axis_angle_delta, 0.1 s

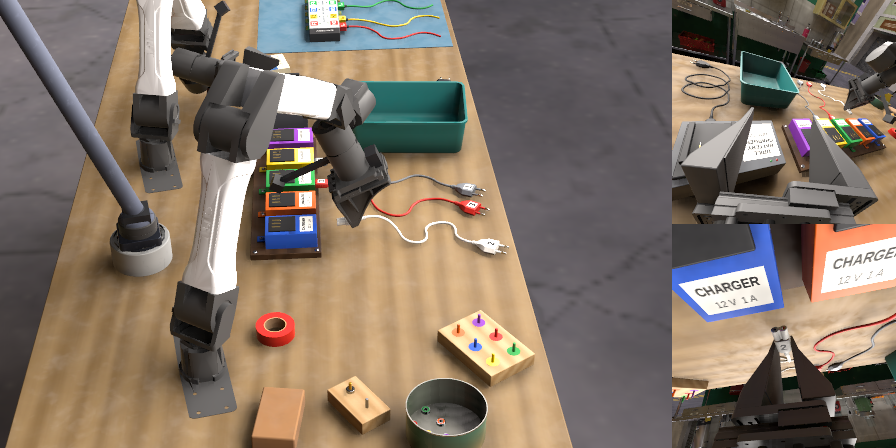R 359 -29 856, 40 -4 -91, 16 99 3, 17. L 294 388 949, 81 -57 -14, -55 -82 15, 75. Camera -20 -1559 1950, 18 80 -57, 97 -24 -2

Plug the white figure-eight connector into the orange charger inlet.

right position: 1.4 2.0 -0.2; rotation: -0.13 0.73 -0.67 2.1; gripper: 0.7
left position: 0.0 0.0 0.0
